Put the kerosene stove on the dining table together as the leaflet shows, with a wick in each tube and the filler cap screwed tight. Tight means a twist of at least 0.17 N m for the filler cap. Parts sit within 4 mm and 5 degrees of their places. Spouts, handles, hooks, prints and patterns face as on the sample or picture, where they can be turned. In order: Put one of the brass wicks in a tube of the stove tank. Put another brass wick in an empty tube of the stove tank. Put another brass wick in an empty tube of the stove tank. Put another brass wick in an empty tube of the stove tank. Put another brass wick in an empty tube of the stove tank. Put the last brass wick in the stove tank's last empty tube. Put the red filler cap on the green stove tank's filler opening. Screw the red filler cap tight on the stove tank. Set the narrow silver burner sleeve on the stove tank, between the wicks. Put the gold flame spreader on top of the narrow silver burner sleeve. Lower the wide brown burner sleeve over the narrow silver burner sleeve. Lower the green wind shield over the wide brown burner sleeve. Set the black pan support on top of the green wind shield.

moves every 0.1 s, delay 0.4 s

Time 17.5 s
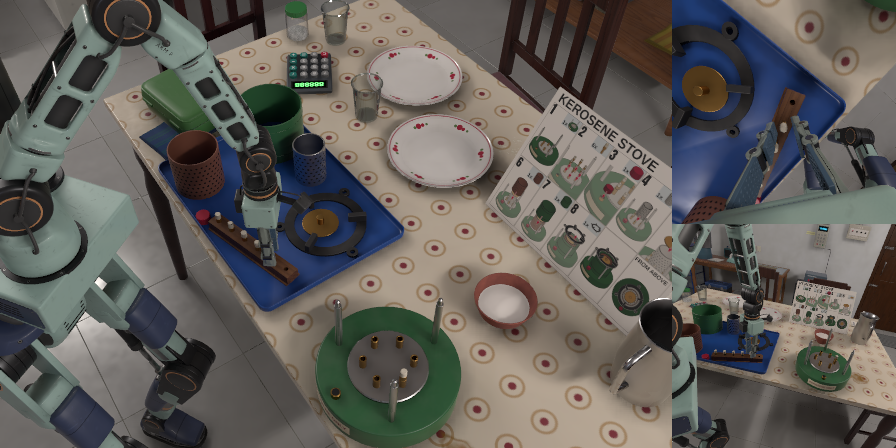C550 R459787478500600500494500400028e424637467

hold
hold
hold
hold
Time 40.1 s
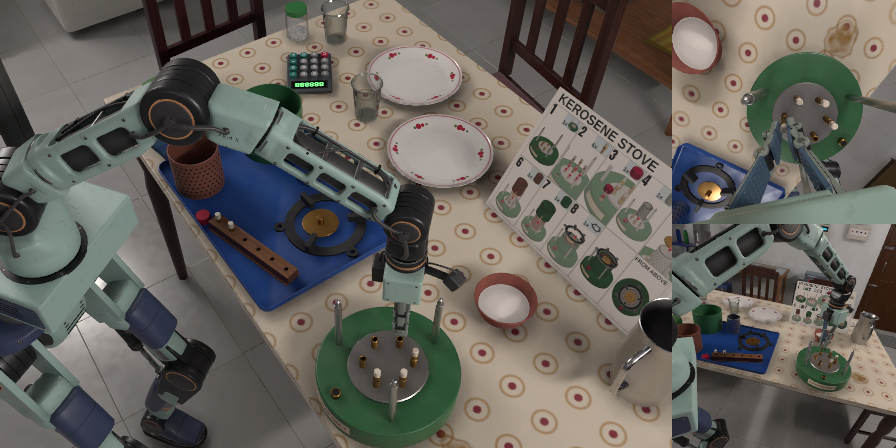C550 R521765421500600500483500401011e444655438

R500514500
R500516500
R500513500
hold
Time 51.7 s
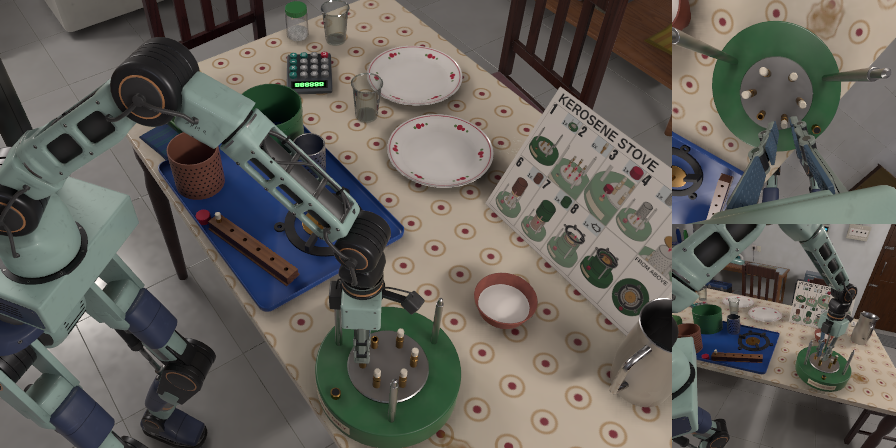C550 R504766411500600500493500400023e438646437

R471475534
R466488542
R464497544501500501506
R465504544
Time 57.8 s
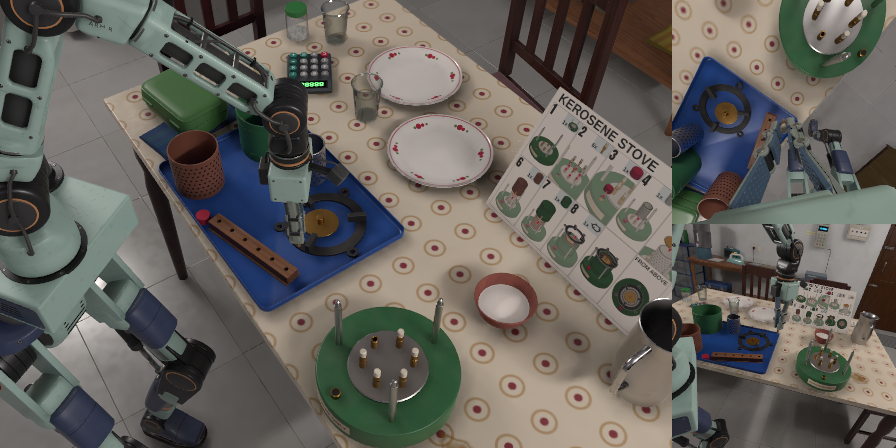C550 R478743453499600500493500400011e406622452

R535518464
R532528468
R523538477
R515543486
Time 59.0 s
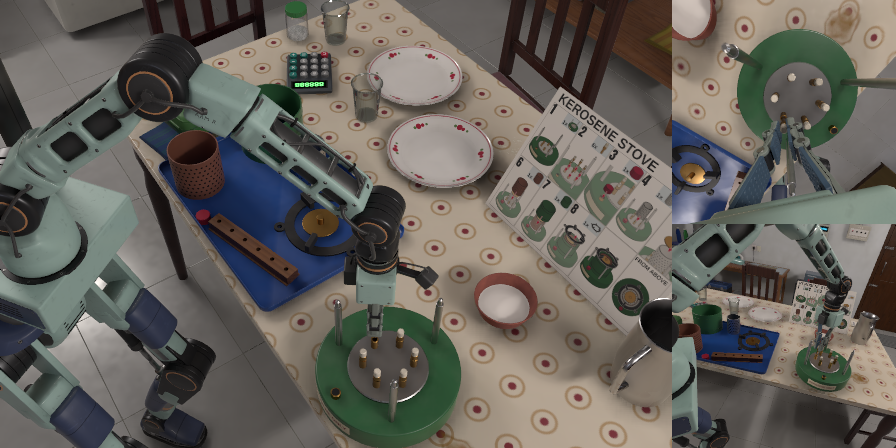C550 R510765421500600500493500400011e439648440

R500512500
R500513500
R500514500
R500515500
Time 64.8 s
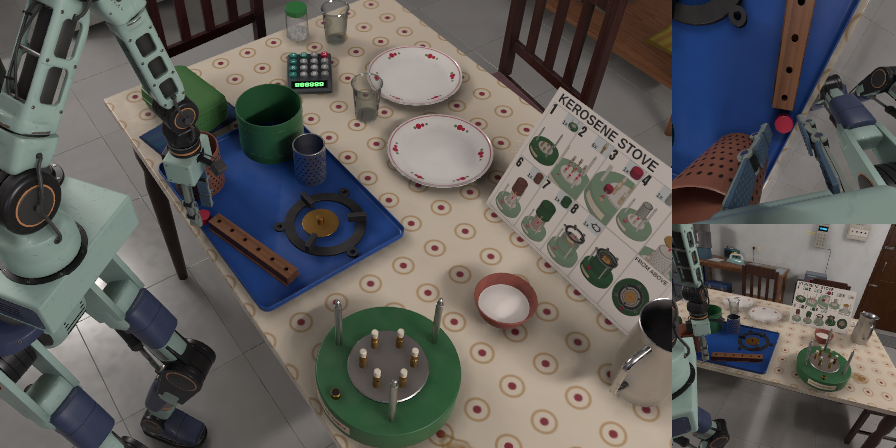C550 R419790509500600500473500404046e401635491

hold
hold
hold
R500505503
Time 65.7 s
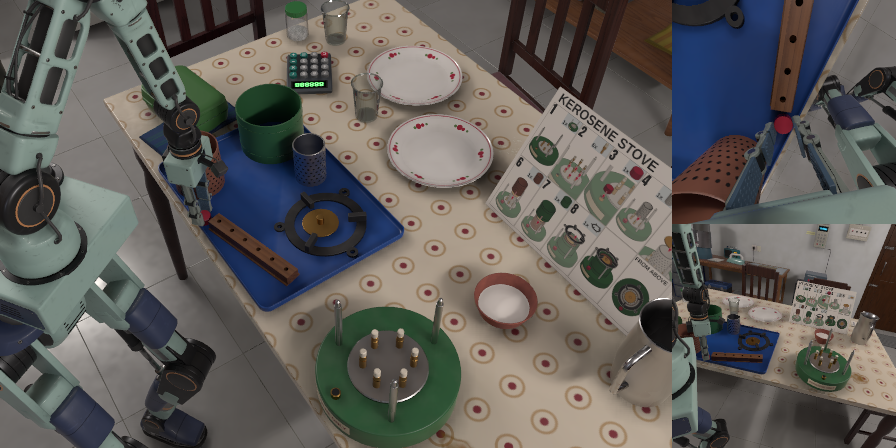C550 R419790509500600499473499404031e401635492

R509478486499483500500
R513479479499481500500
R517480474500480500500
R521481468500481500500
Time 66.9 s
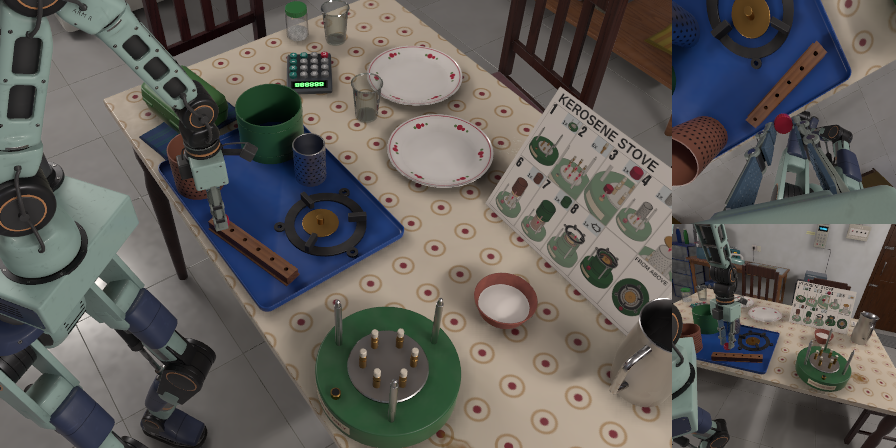C550 R436766483500600501534501406031e398620460

R531495453499484499500
R530496453499484499500
R530497453499484499500
R530498453499484500500
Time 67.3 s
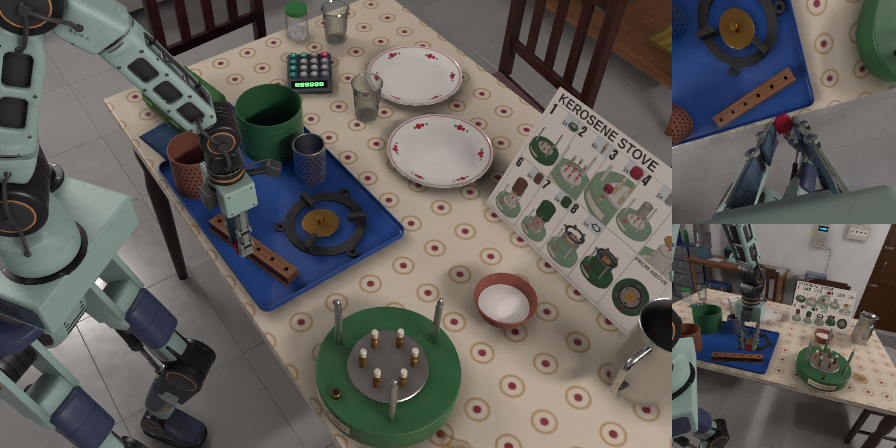C550 R449762463499600501557501418031e401620449

R531499452499483500500
R530501453499482499500
R530502453499482499500e519513480
R529503455499482499500
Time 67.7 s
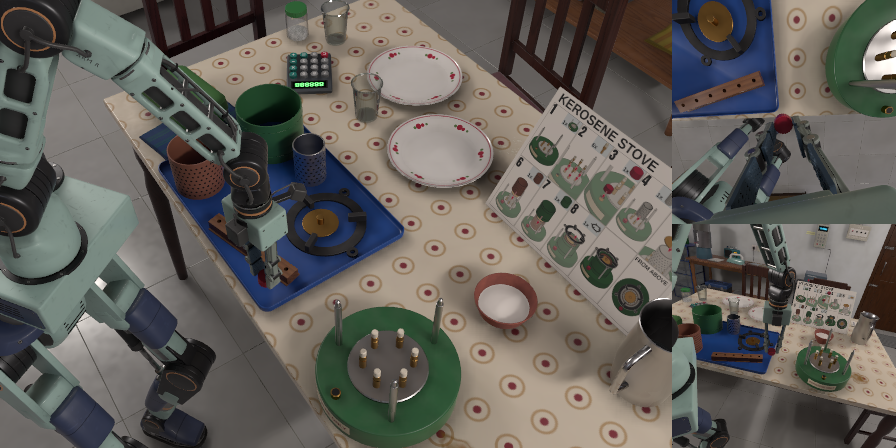C550 R464760441500600501576501436031e409623438

R528506457499481499500
R525508461499481499500
R523509464499481500500
R519511471500481499500
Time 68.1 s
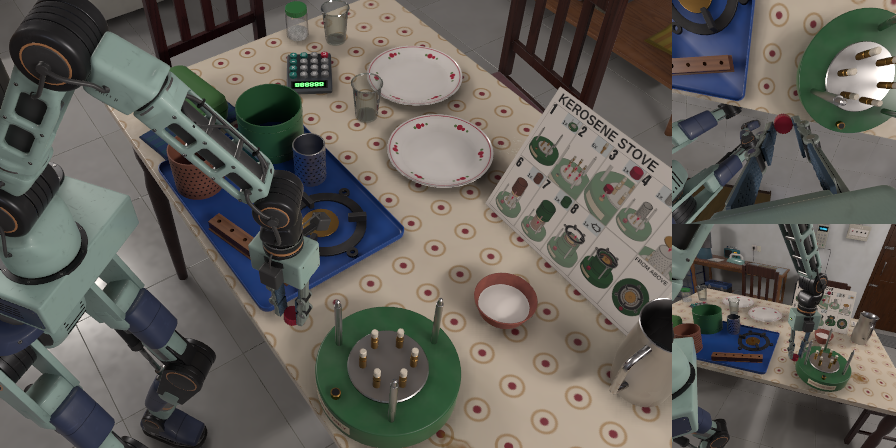C550 R477761420499600501591501458031e417629428

R516513477500481499500
R511515483499482499500
R507515489499483500500
R503514496500488500500
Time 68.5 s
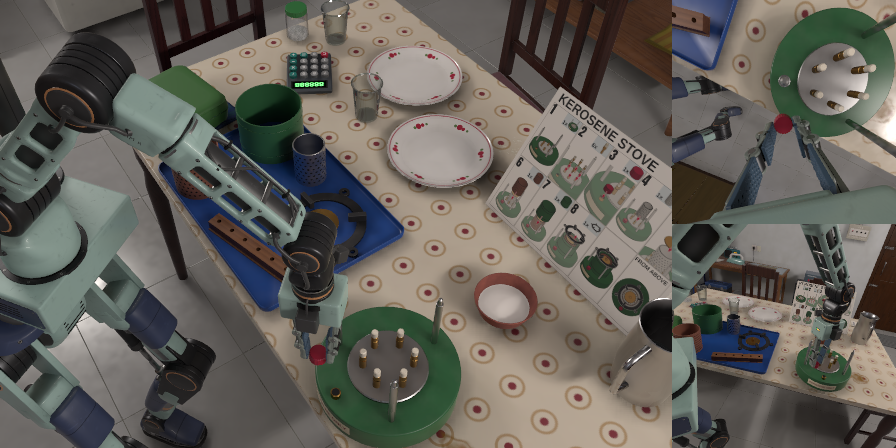C550 R488764404499600500599501485031e424638418

R501513499500494499500
R500508500
hold
hold
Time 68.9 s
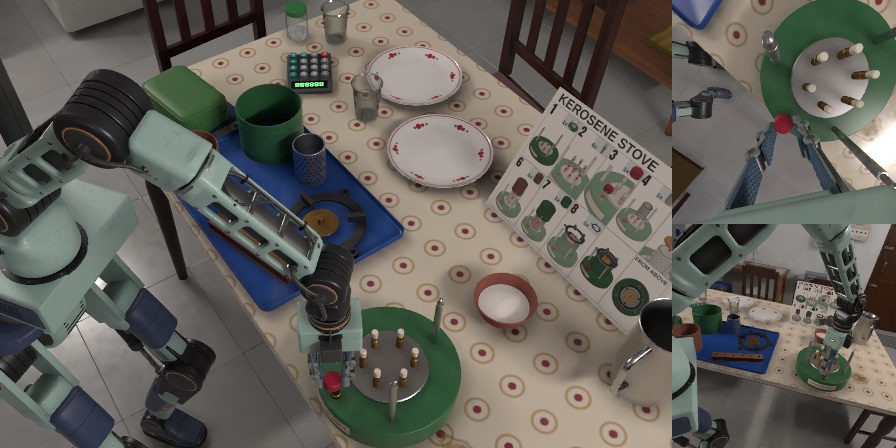C550 R492770398499600500600501509031e427643413

R500500500
hold
R502502499
R504505498
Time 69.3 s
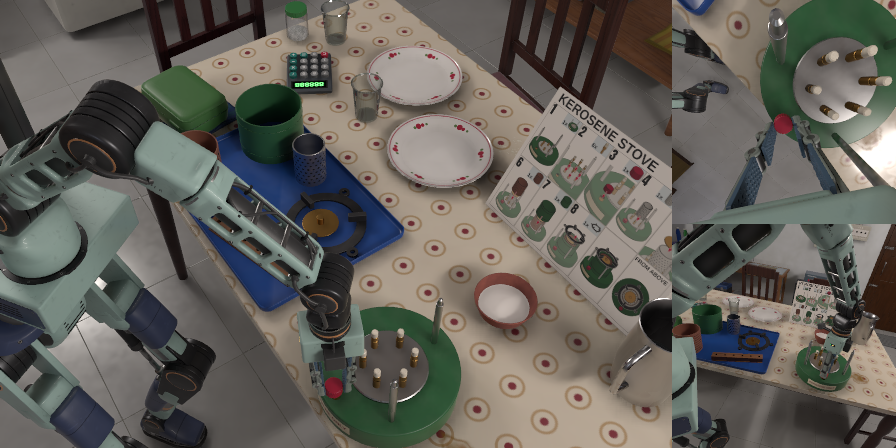C550 R492774397500600500599500514031e428644412

R503507499
R500508500
R500504501
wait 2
R500500500500500500500
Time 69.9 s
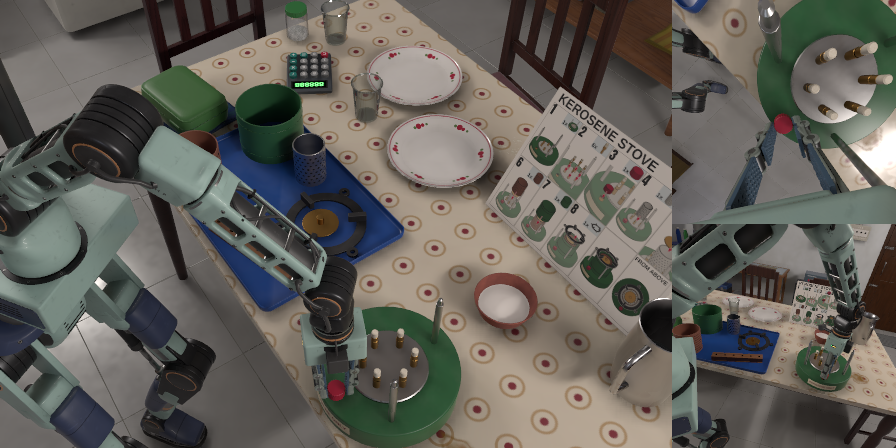C550 R493775397500600500599500514031e430646411

hold
hold
hold
R501501500500500500513
hold
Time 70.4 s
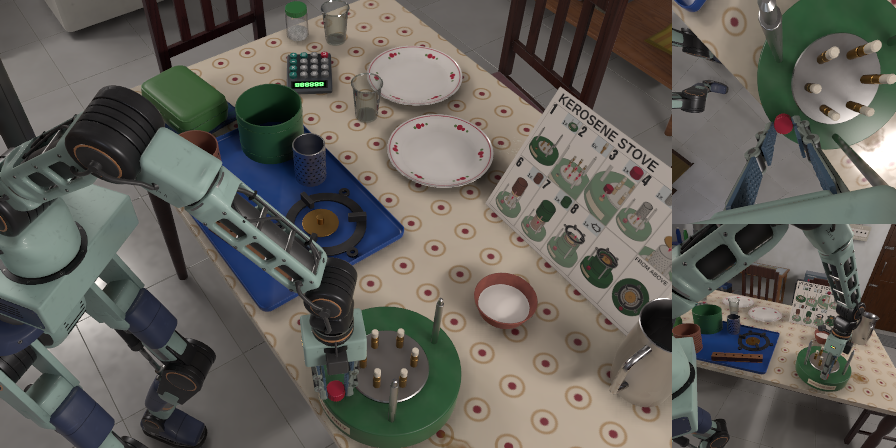C550 R493776397500600500599500514031e430646411

hold
hold
R499500500
R498502501
R498503501
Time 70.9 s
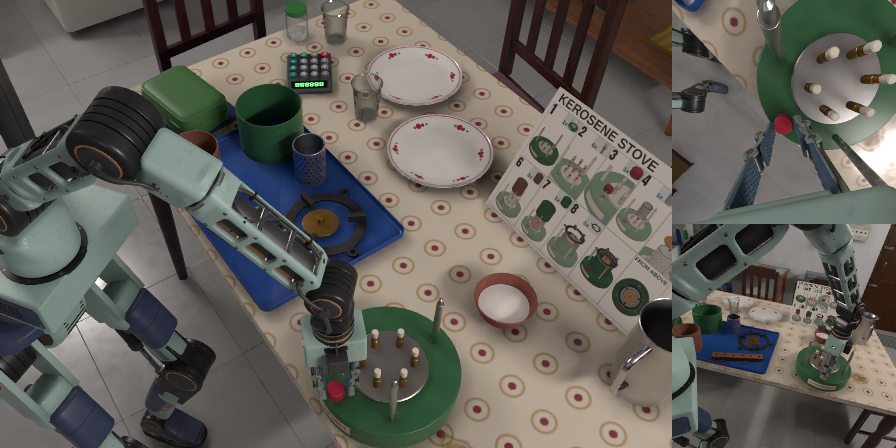C550 R494776397500600500599500514040e430646411

hold
hold
R500500500500500500483
hold
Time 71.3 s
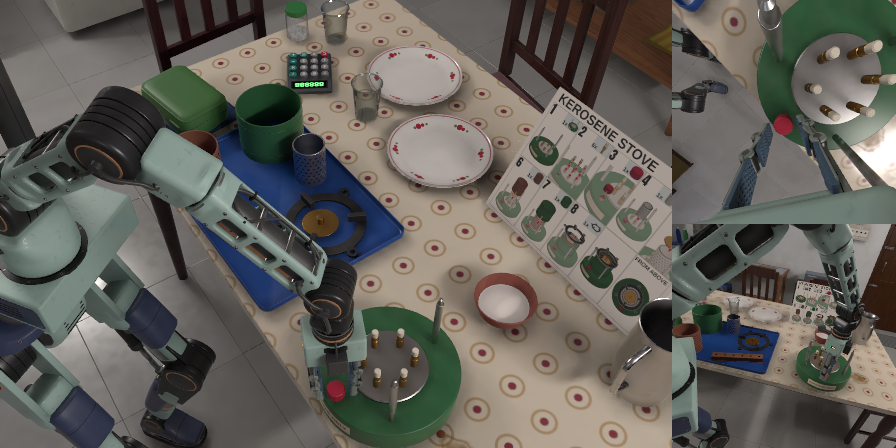C550 R493776397500600500599500514044e430646411

hold
hold
hold
hold
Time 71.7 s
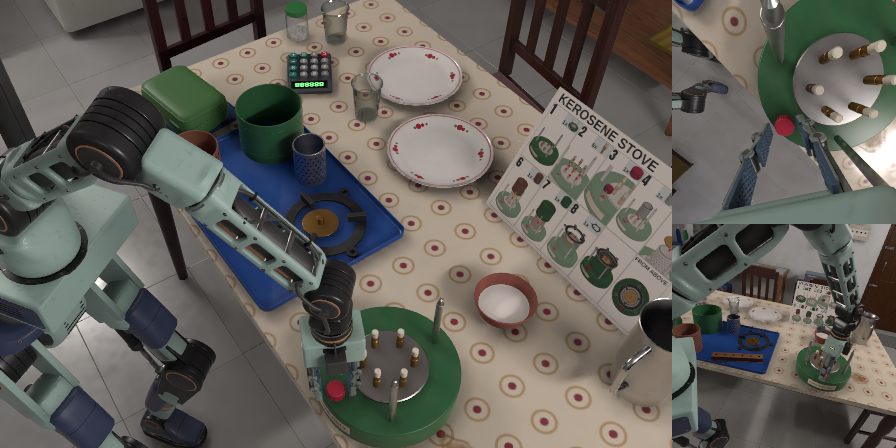C550 R493777397500600500599500514038e430646411

R499500500500521500495
R499500500500543500500
R499500500500552500500
R499500500500553500500
R500500500501552500500
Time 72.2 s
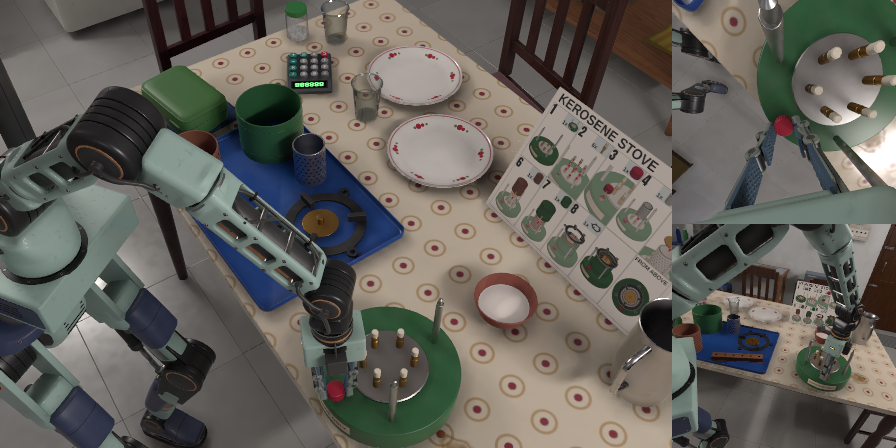C550 R493777397500600500599500514031e430646411

R500500500501552500500
R500500500500553500500
R500500500500551500500
R500500500500552500500e508503520
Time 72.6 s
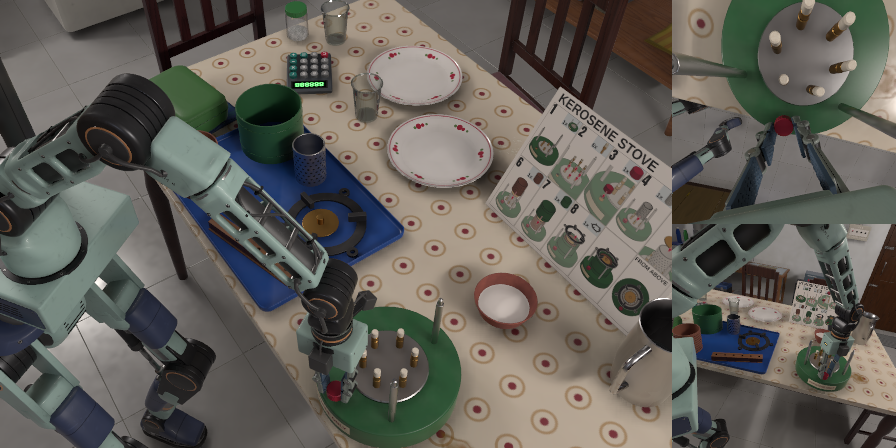C550 R493777397500600500580500440030e433646419

R500500500500552500500
R500500499500551500500
R500500499501552500500
R501500499501552500500
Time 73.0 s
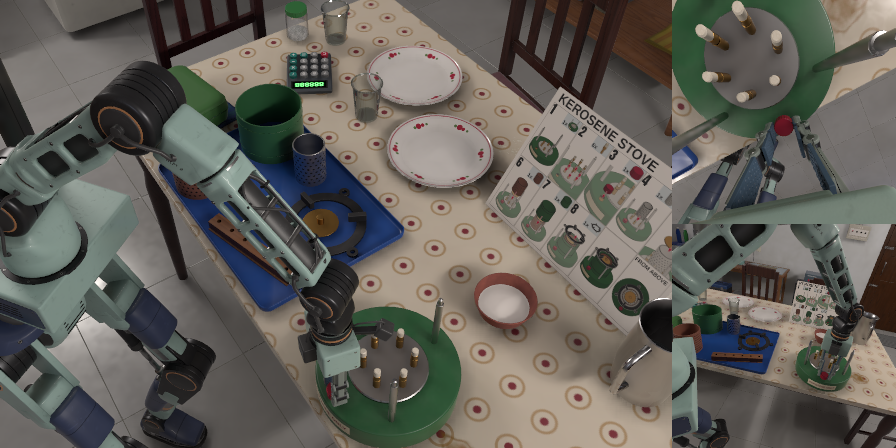C550 R493777397500600500524500403030e435646424

R501500499500552500500
R500500499500552499500
R500500499500552499500e507507519
R500500499500551500500
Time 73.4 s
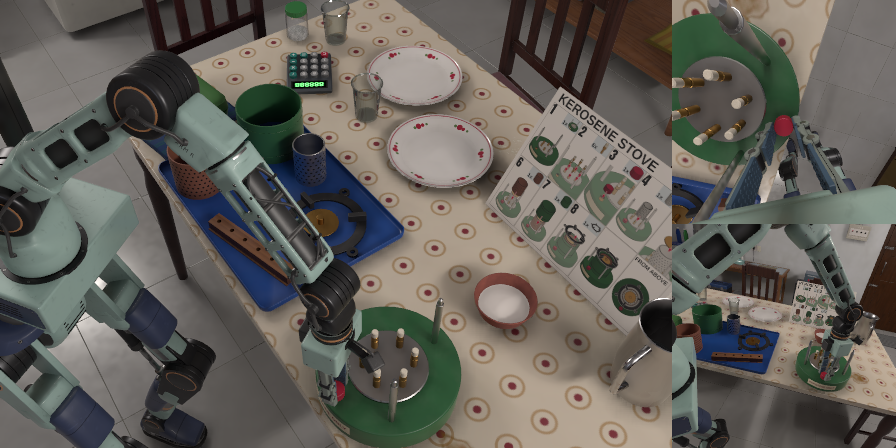C550 R493777398500600500449500414030e438648432

R500500499500551500500
R500500499500552500500
R500500499500552500500
R500500499500551500500
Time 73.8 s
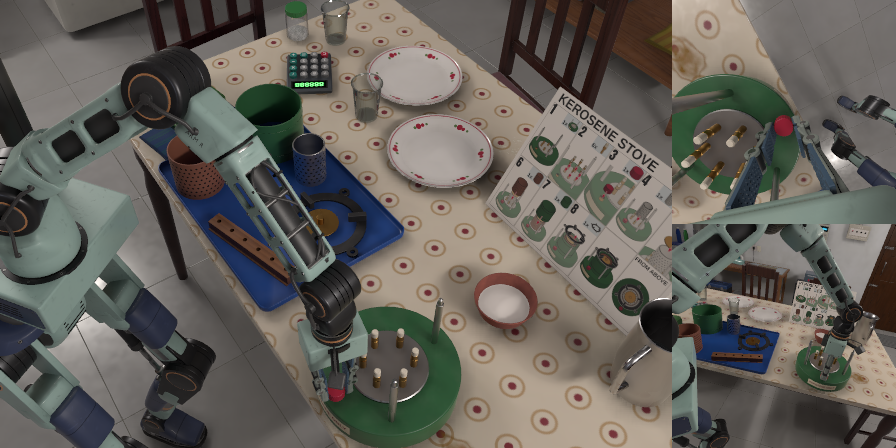C550 R493777398500600501401500484030e442651441

R499500500500552500500
R499500500500552500500
R499500500500551500500e506513517
R499500500500552500500
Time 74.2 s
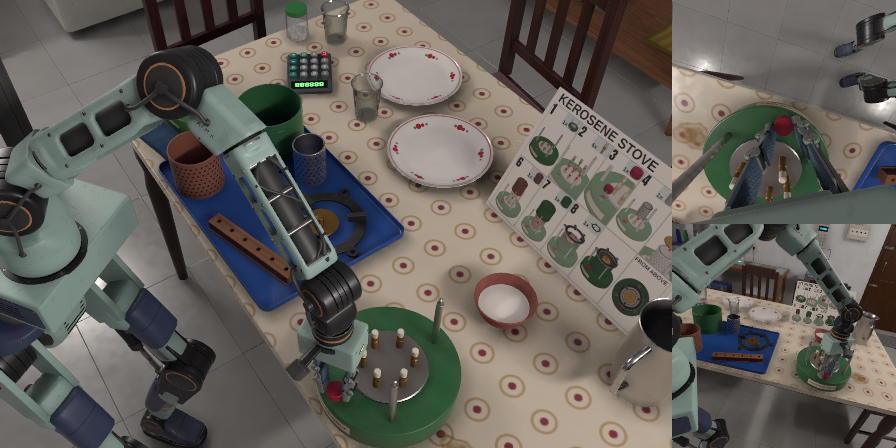C550 R493777397500600501413500549030e443654446

R499500500500553500500
R499500500501552500500
R499500501501548500500
R499500501501530500500
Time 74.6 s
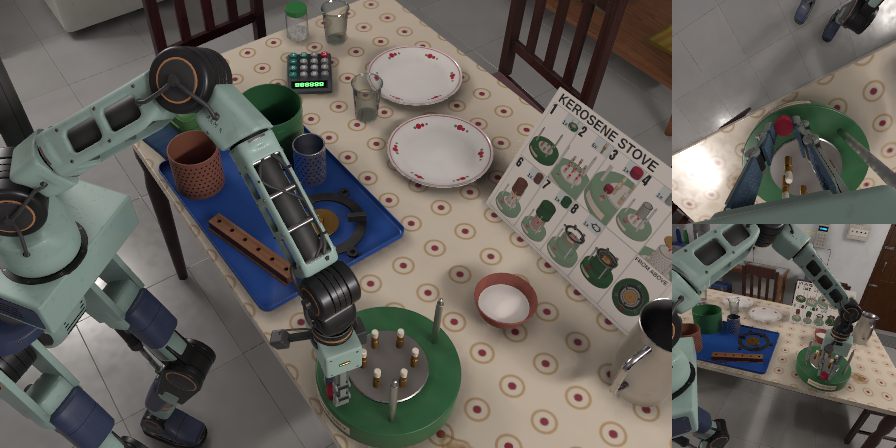C550 R493777397500600500472500596030e446658453

hold
hold
hold
R500500501500500500514
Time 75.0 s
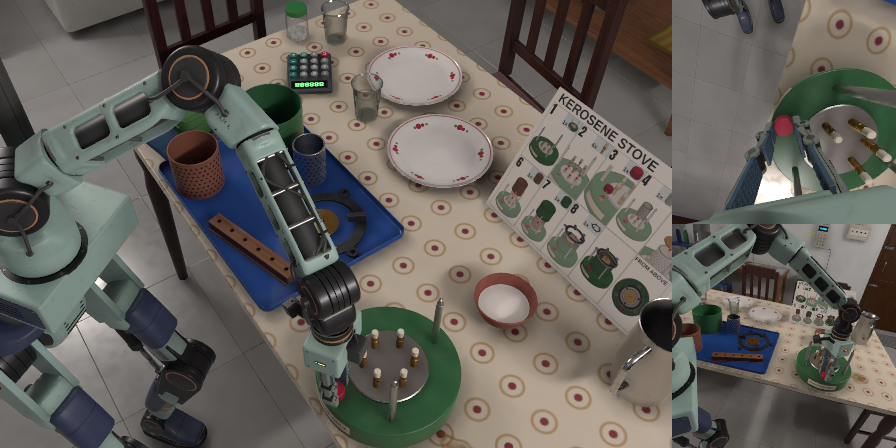C550 R493777397500600500551500586030e448664459

hold
hold
hold
hold
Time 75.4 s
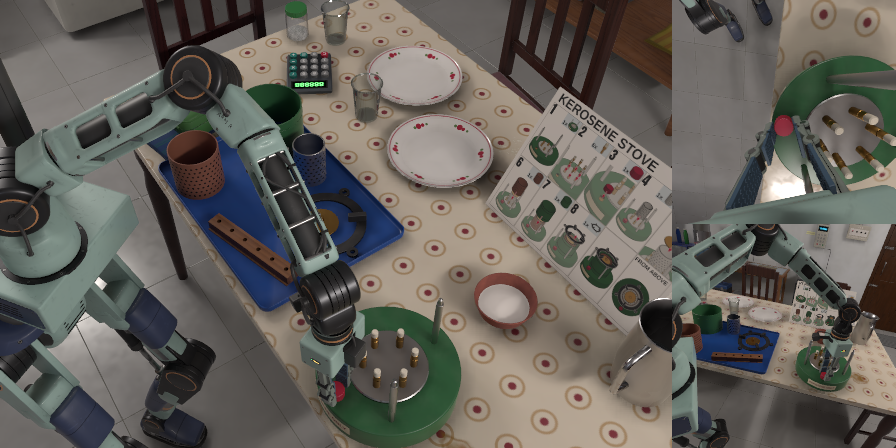C550 R493777397500600500555500584030e448664459

hold
R500500500500488500500
R500500500500467501500e499495493
R500500499500452501500
R500500500500447500500
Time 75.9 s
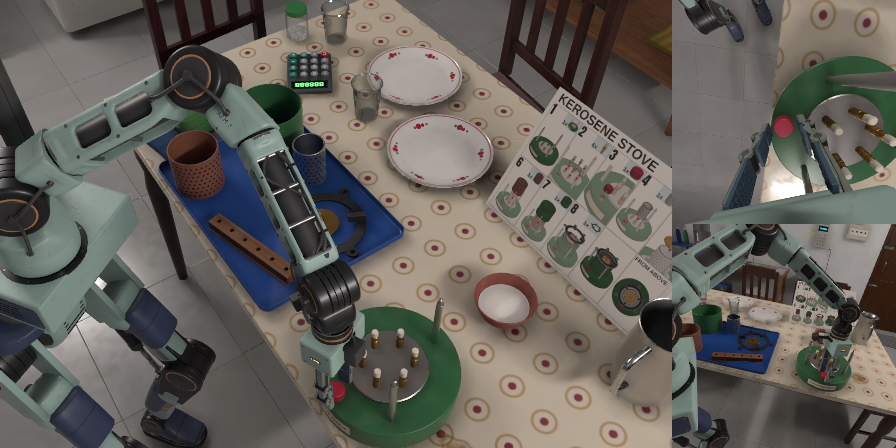C550 R493777397500600500555500584045e448664459

R499500500500447500500
R499500500500446500500e495489488
R500500499500448500500
R500500500500448500500
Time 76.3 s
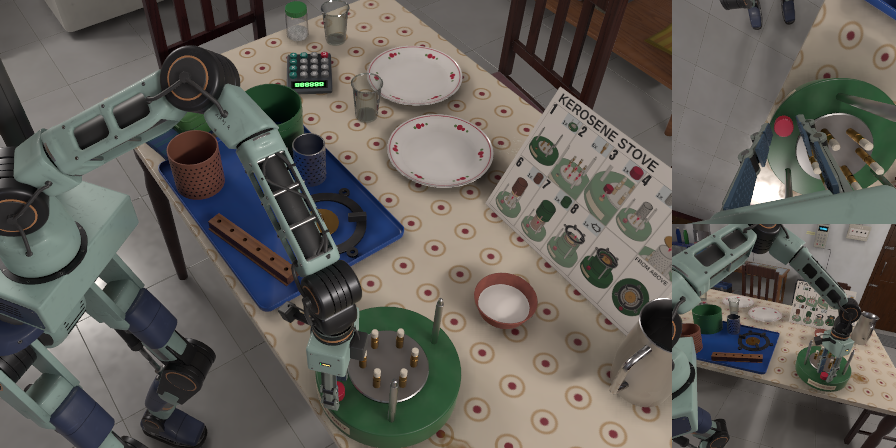C550 R493777397500600500507500600045e446660454

R500499500499447500500
R500499500500447500500
R500500500500447500500
R501500499500448500500
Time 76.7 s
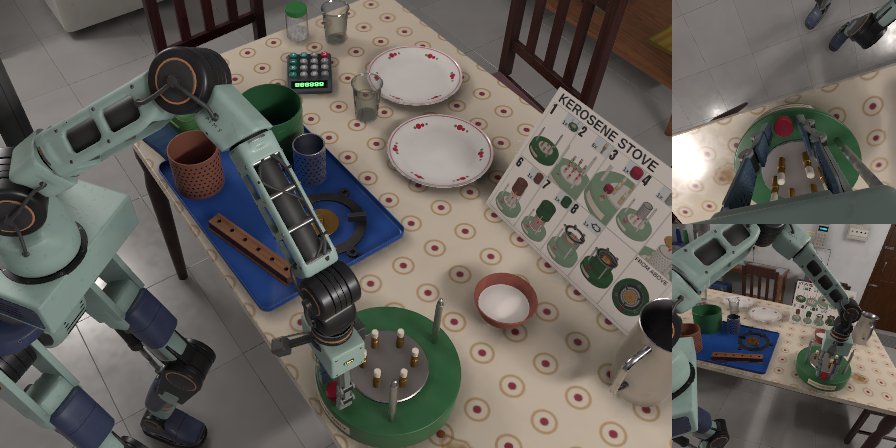C550 R493778397500600500433500575045e444655448

R500500501500446500500
R500500500499447500500e495494486
R499500500499447500500
R500500500500447500500
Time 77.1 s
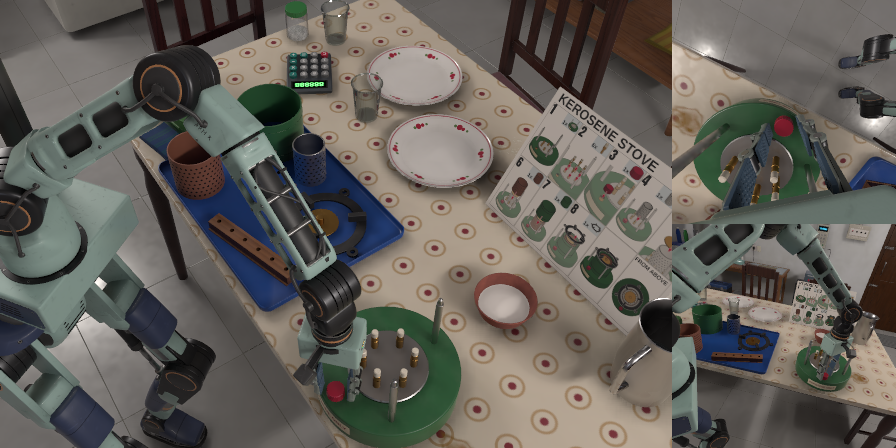C550 R493777397500600500400500505045e441651441

R500500499500448501500
R500500500500447501500
R500499501500447500500
R500500500500448500500
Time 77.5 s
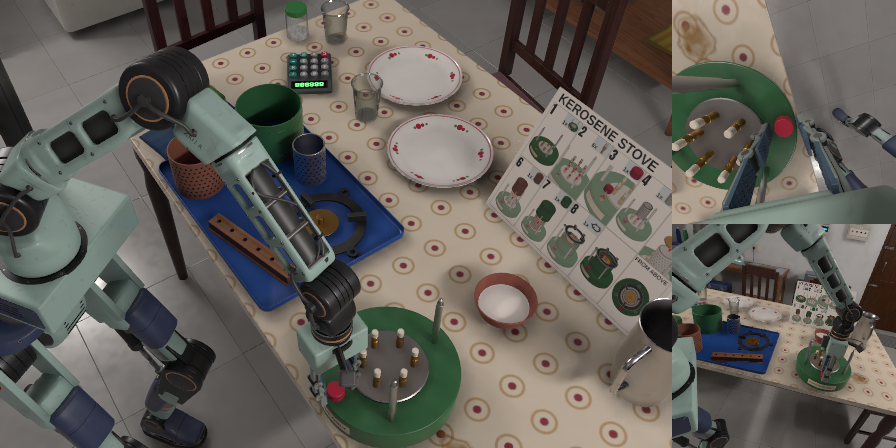C550 R493777398500600500427500432045e439648434

R500500499500448500500
R500500500500448500500e494498486
R500500500500448500500
R500500501499448500500
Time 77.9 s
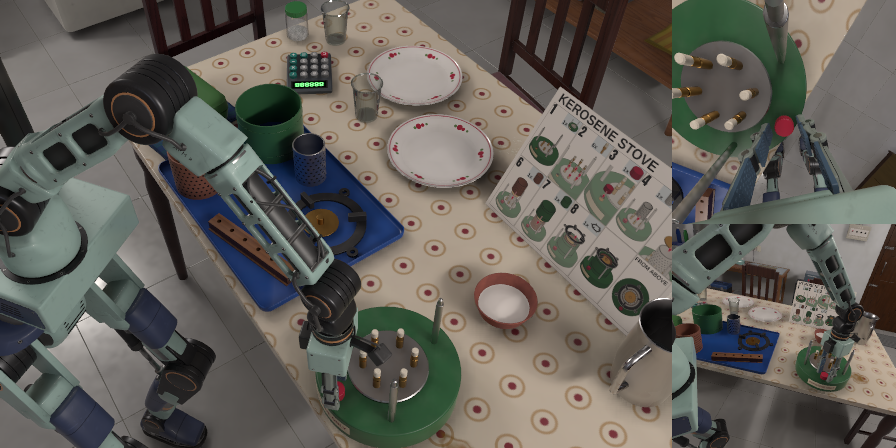C550 R493777398500600500488500401045e437647428

R500500500499447500500
R499500500500447500500
R500500500500447500500
R500500499500447500500
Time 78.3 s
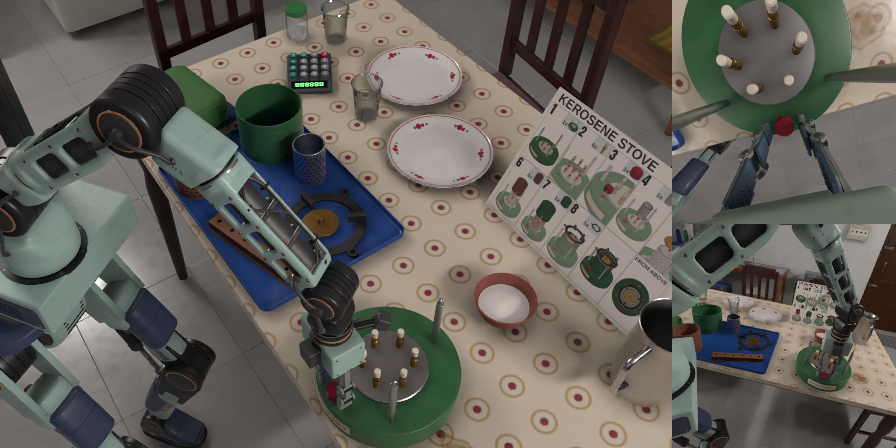C550 R493777398500600500561500421045e434646421

R500500500500448501500
R500500500500448501500
R500501500500447500500
R499501500500447500500e494503485
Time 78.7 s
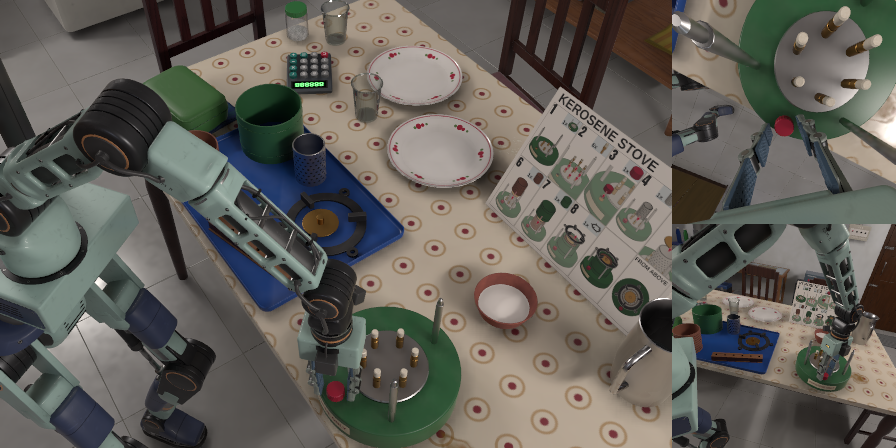C550 R493777397500600500599500489045e431646413

R499500500500447500500
R500500501500448500500e491508477
R500501500500459500500e490511475
R500501499500480500500
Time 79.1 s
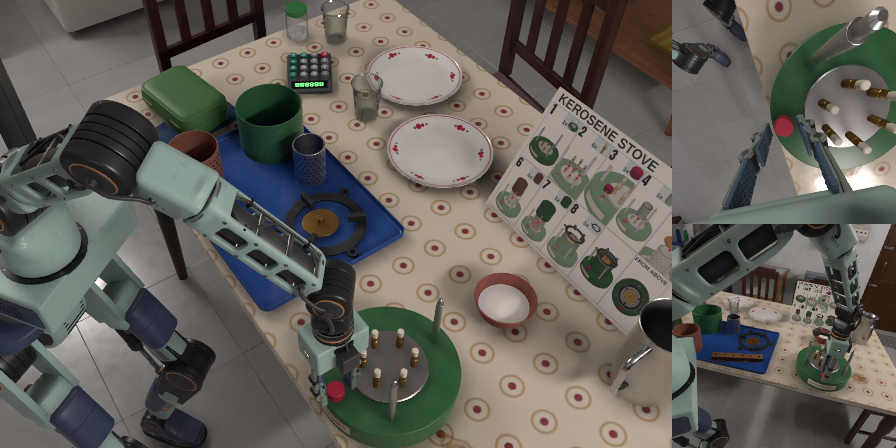C550 R493777397500600500578500563045e428648405

R500500500500495500500
hold
R500500500
R500500500500500500477
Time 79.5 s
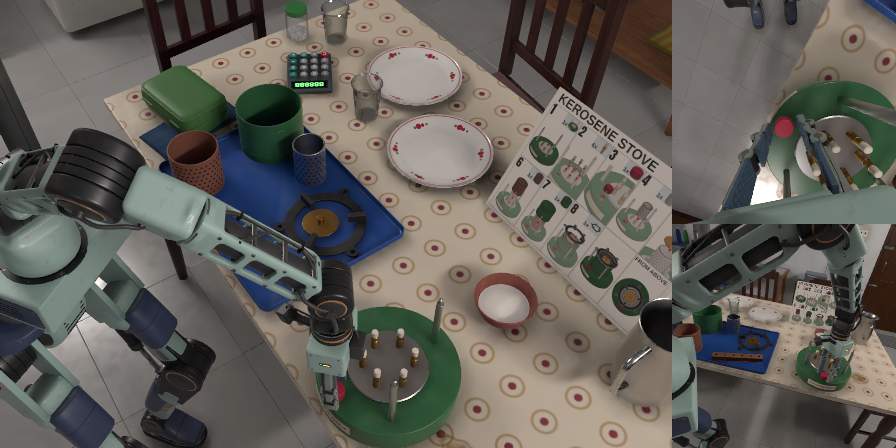C550 R493777397500600500517500599045e425651397

hold
hold
hold
hold
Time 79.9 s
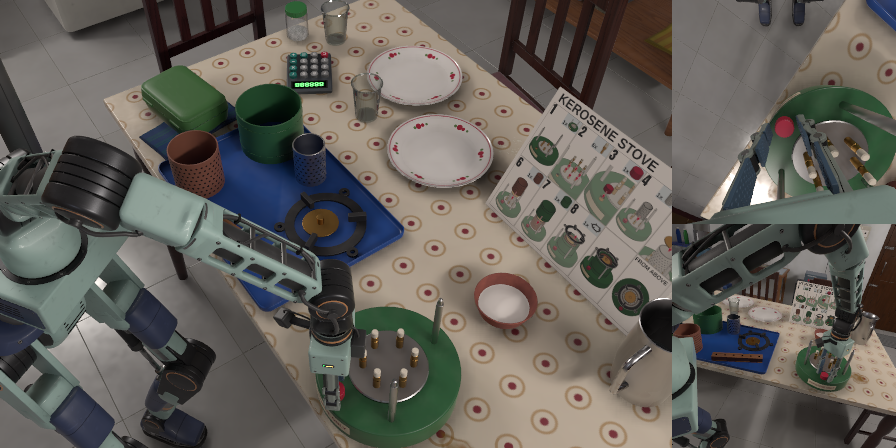C550 R493777397500600500512500599045e425651396

hold
R500500500500512500500
R500500500500533500500
R500500500500548500500
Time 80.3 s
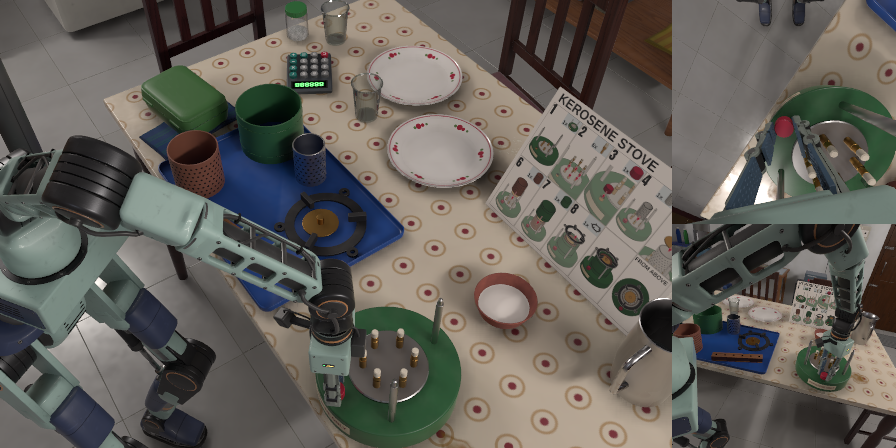C550 R493777398500600500512500599031e425651396

R500500499500552499500
R500500499500552499500
R500500499501553499500
R500500499500553499500
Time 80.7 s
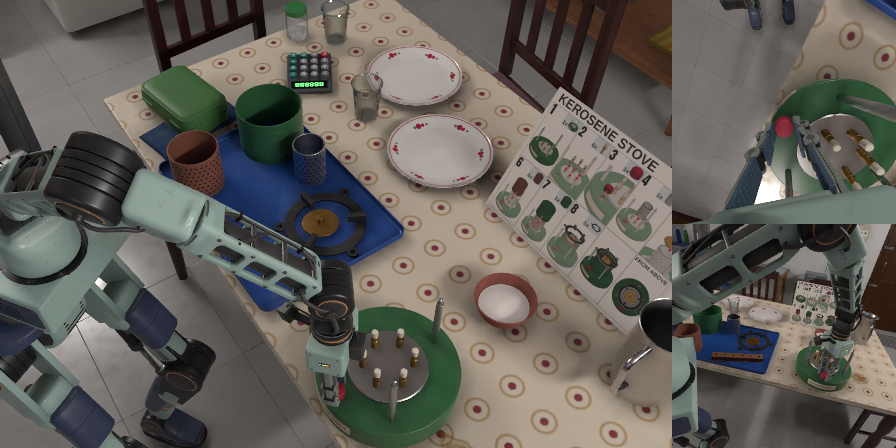C550 R493777398500600500534500594031e426650398

R500500499500554500500
R500500499500552500500
R499500499500552499500
R499500499500553500500
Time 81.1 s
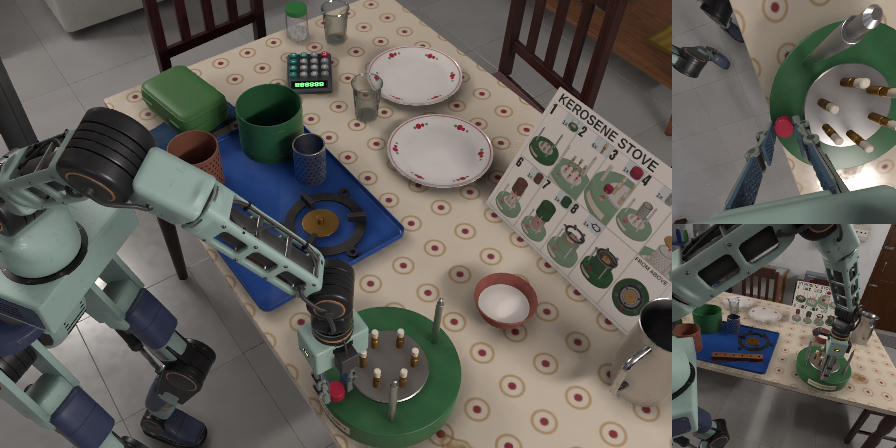C550 R493777398500600500590500543031e428648405

R499500499500554500500
R499500499499552500500
R499500499500553500500
R499500499500554500500
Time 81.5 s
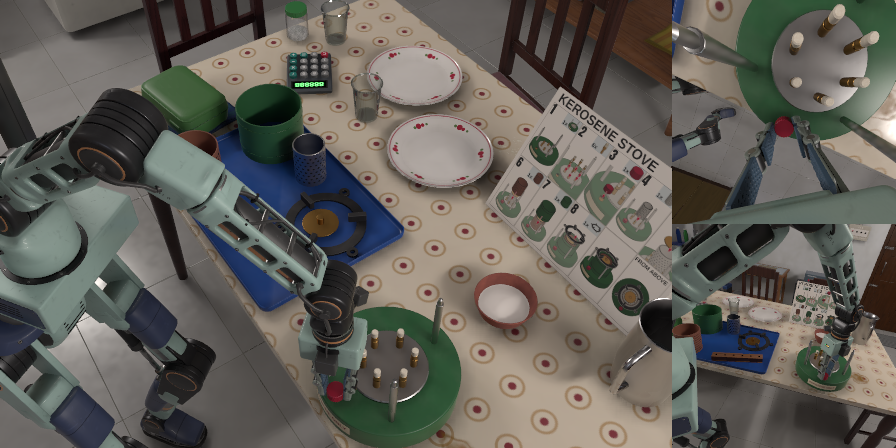C550 R493778398500600501590500456031e432647414

R499500499500554500500
R499500500500553501500
R499500500500553500500e508503521
R499500500501553500500
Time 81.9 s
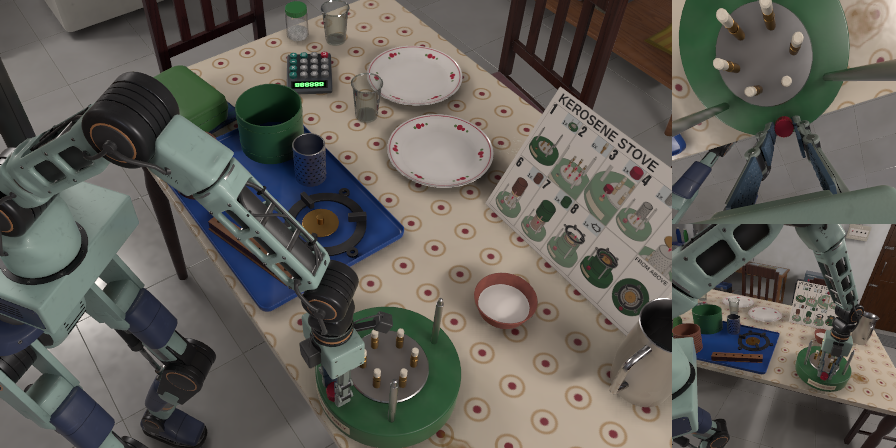C550 R493778397501600500532500405031e434646421

R499500500501552500500
R499500500501553500500
R499500500500553500500
R500500500500554500500
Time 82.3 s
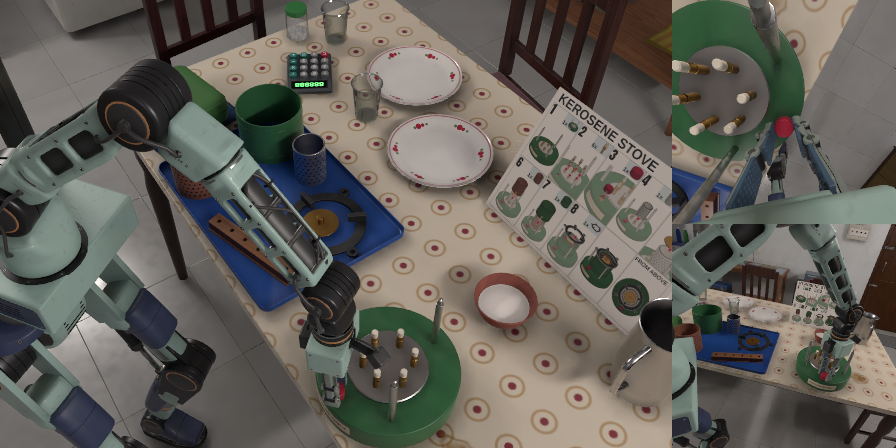C550 R493778397500600500455500411031e437647429

R500500501500553499500
R500500501500553499500
R500500501500553499500
R500500501500553499500e507508519
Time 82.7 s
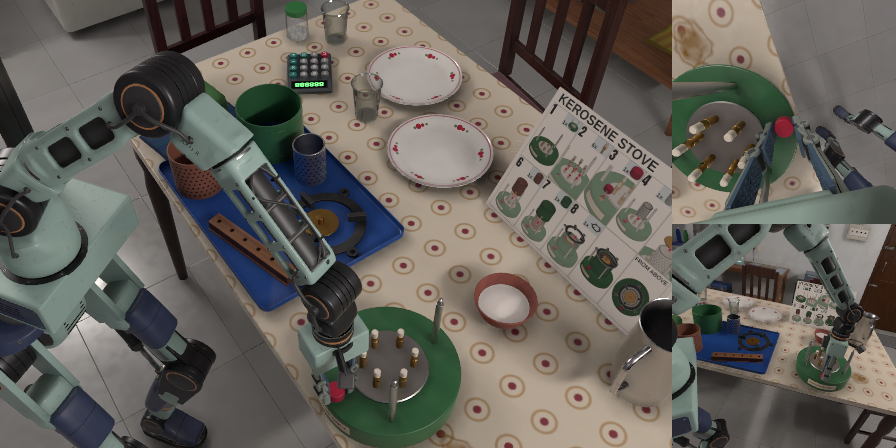C550 R493778397500600500408500460031e439649434

R500500500500552499500
R501500500500553499500
R501500500500553499500
R501500500500553500500
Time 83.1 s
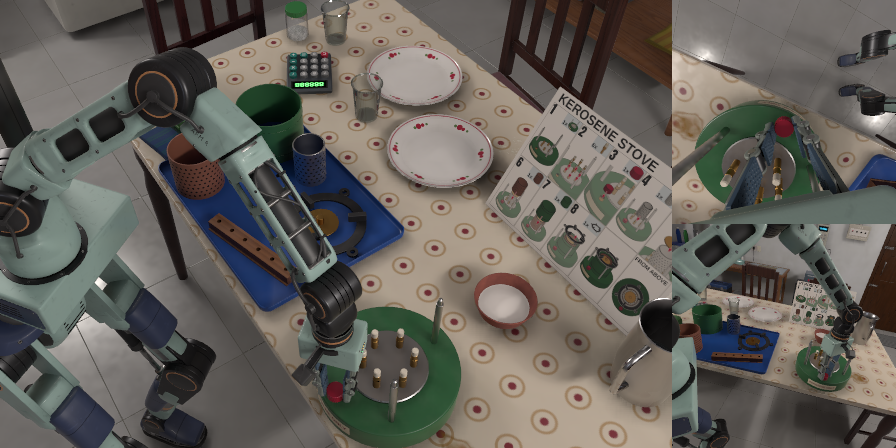C550 R493778397499600500412499547031e443653444

R501500500500553500500
R501500500500552499500e505513516
R501500500500552499500
R501500500500541500500
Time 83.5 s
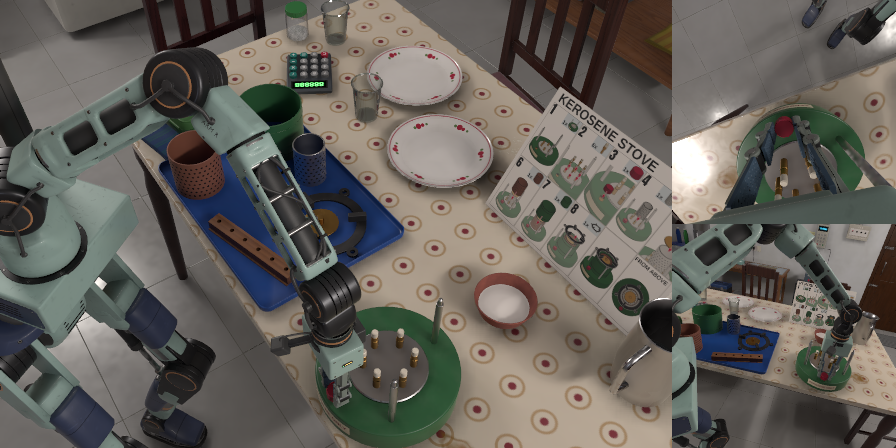C550 R493778397500600500472500596031e445657450

R501500500500521500500
hold
hold
R501500500500499499513
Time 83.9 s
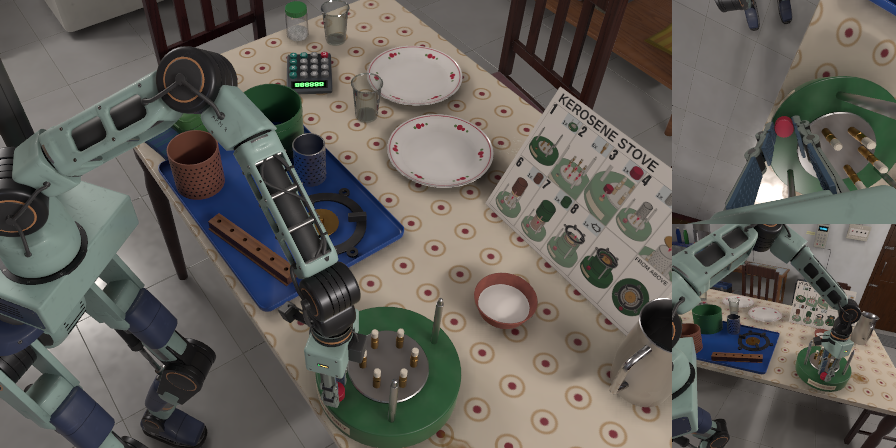C550 R493778397500600500538500592031e447661455

hold
hold
hold
R499500499500496500500
